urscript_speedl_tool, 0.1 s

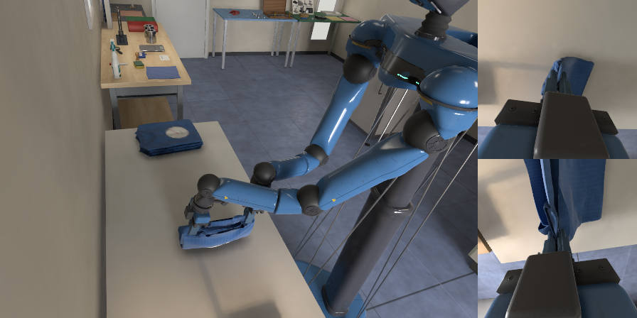R 119 863 781, -15 99 -4, -33 -1 94, 9. L -80 863 710, -23 97 0, -32 -7 94, 8. Base. Camera 1061, 6 60 80, 99 -10 0

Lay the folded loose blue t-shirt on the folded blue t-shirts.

speedl(in_tool([0.015, 0.059, -0.110, -0.01, 0.10, -0.01]), a=5) # right
rq_move(242) # right
speedl(in_tool([0.022, 0.066, -0.105, 0.03, 0.03, 0.01]), a=5) # left
rq_move(241) # left
set_base([0.000, 0.000, 0.00])
